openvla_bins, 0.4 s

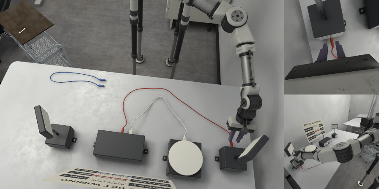R 441 215 1034, -7 82 57, -99 -12 5, 26. Base. Camera 1089, 1 -45 -89

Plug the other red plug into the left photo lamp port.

127 143 138 128 127 126 61 128 128 128
